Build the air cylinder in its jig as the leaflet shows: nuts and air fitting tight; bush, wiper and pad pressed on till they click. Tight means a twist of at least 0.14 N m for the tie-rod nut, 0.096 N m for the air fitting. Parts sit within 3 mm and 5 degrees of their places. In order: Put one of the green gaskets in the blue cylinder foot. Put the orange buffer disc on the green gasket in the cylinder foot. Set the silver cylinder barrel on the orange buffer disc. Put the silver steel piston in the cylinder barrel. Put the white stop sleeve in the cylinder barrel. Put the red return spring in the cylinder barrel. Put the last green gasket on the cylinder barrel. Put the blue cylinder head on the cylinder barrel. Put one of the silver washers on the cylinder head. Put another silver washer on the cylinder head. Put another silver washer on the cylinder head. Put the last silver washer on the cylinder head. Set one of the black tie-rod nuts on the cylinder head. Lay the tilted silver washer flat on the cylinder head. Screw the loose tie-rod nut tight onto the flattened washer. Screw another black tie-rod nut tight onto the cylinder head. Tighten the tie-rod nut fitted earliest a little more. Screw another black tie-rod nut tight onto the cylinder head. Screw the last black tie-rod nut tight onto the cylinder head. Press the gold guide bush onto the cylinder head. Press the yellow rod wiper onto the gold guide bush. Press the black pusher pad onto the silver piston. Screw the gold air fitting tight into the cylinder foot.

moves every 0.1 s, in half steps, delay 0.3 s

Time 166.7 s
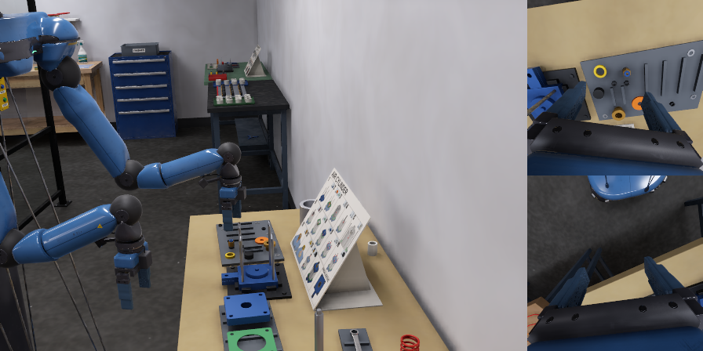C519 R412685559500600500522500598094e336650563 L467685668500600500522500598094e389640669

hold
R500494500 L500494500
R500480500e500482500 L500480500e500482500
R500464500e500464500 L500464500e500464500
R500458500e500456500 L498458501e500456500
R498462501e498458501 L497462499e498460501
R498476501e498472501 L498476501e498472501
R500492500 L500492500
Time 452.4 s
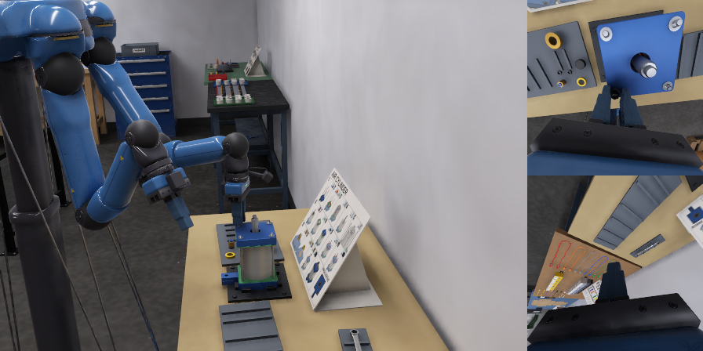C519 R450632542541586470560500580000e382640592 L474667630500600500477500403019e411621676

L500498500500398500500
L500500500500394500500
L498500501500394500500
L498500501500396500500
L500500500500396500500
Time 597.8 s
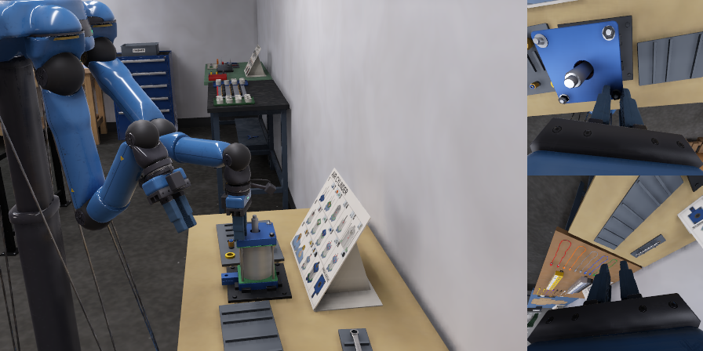C519 R450632542541586469559501581019e382640593 L476669608500600500498500400019e417606662

L500500500500396500500
L500500500500396500500
L500500500500394500500
L500498500500394500500
L500498500500394500500
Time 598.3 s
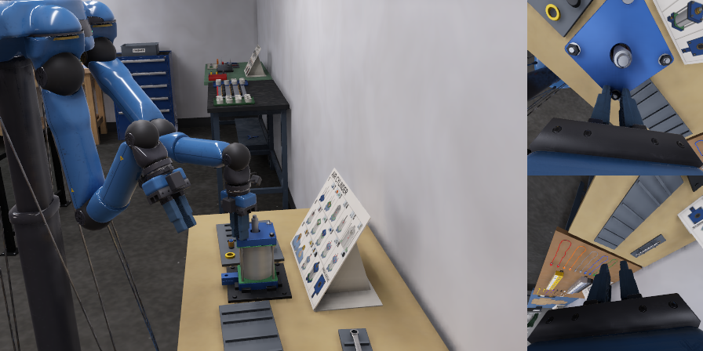C519 R450632542541586469559501581019e382640593 L476669608500600500577500437019e417607662

L498500501500394500500
L498500501500396500500
L500500500500396500500
L500498500500394500500
L500498500500394500500
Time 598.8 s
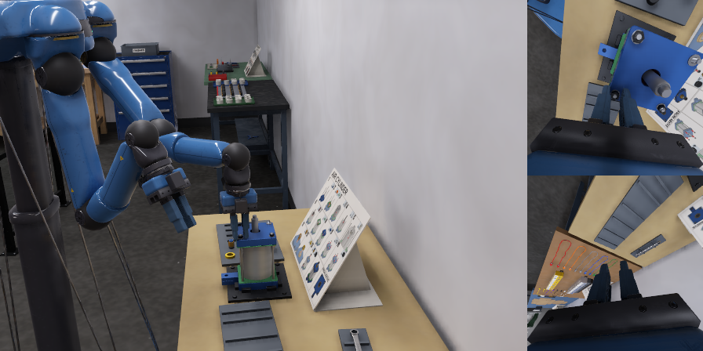C519 R450632542541586469559501581019e382640593 L476669608500600500595500532019e417607662

L500500500500394500500
L500500500500394500500
L500500500500396500500
L500500500500396500500
L498498501500394500500
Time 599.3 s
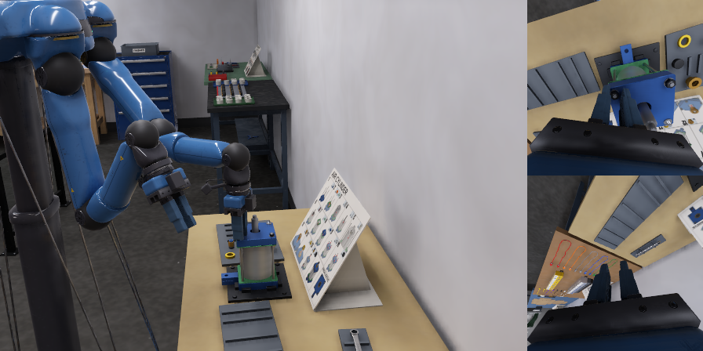C519 R450632542541586469559501581019e382640593 L476669608500600500523500597019e417606662

L500498500499394498500
L500500500499396498500
L498500501500396500500
L498500501500394500500
L500500500500394500500
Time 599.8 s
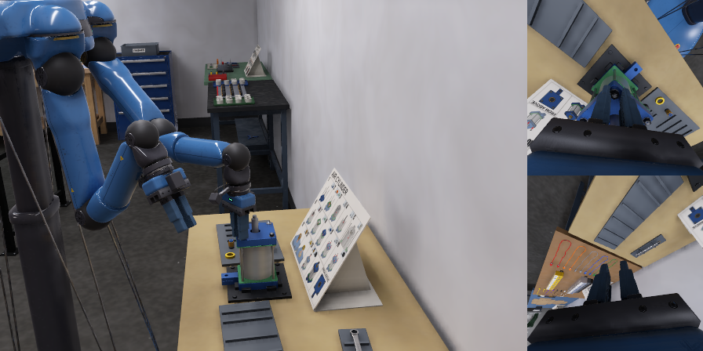C519 R450632542541586469559501581019e382640593 L476669608500600500431500572019e417606662

L500500500500418500500
L500498500500462500500
hold
hold
L500500500499500498489
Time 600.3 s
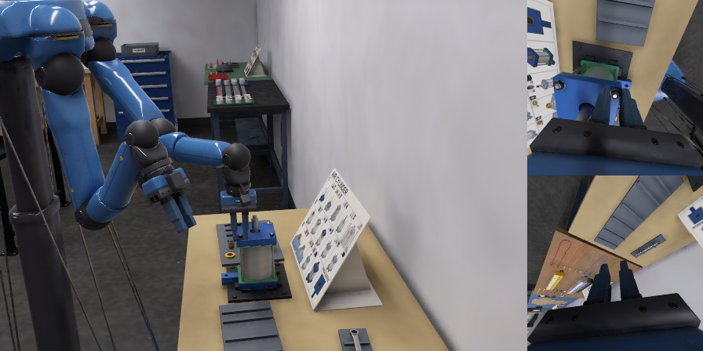C519 R450632542541586469559501581019e382640593 L476669608500600501401500484019e417606661

hold
L500500500500500500500
hold
hold
hold
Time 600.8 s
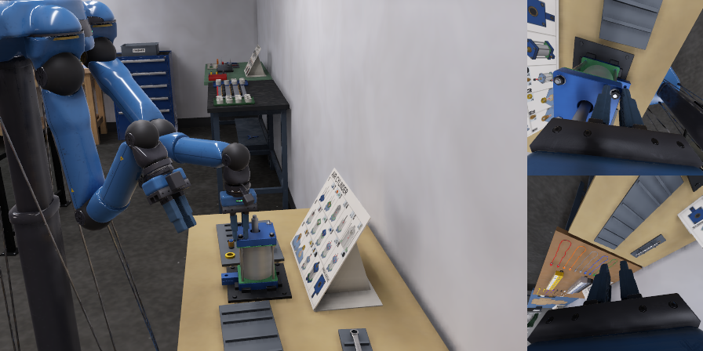C519 R450632542541586469559501581019e382640593 L476669608500600500402500483013e417607662

L500498500500508500500
L498498501500544500500
L498498501500584500500
L498498501500602500500
L498498501500606500500
L498500501500606500500
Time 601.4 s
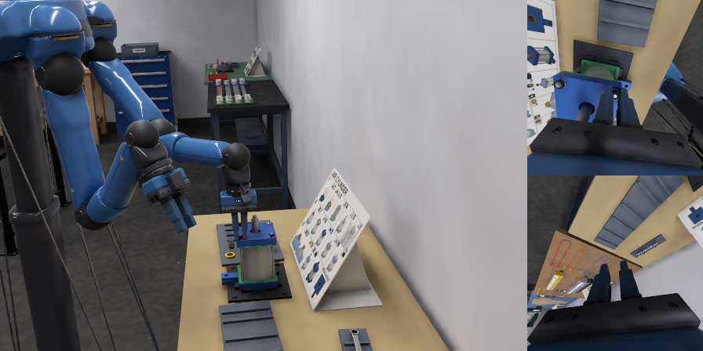C519 R450632542541586469559501581019e382640593 L476669608500600500400500497012e417607662

L498500501501606502500
L498500501501604502500
L498500501500604500500
L498500501500606500500
L498500501500606500500
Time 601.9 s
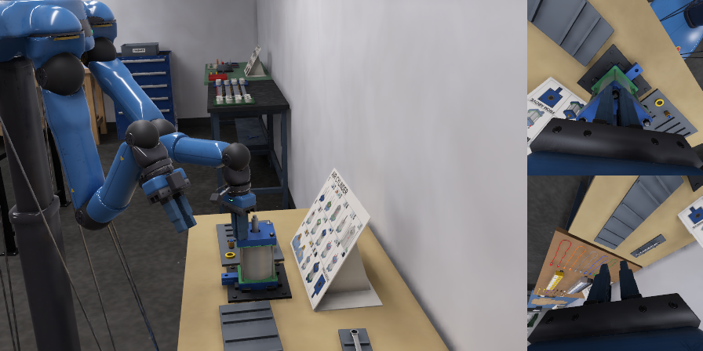C519 R450632542541586469559501581019e382640593 L476669608500600500443500582012e417607662

L498500501500606500500
L498500501500606500500
L497500502500606500500
L497500502502604499500
L498500504502604499500
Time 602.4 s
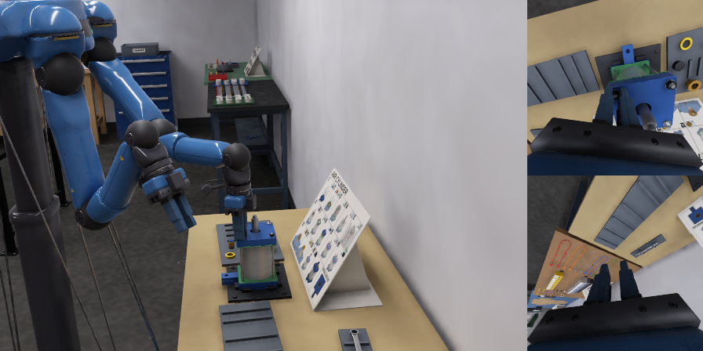C519 R450632542541586469559501581019e382640593 L476669608500600500539500592012e417607662

L499500503500606500500
L499500503503606501500
L499500503502604499500
L499500503500606500500
L499500503500606500500
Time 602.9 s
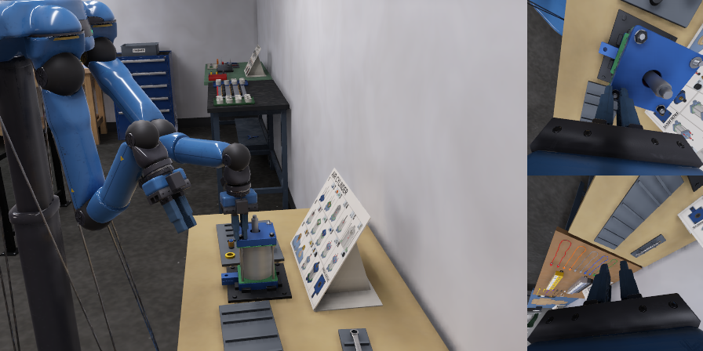C519 R450632542541586469559501580019e382640593 L476669608500600499600500506012e417606662

L499500503500606500500
L499500503500606500500
L499500503500604500500
L499500503500604500500
L499500503500606500500
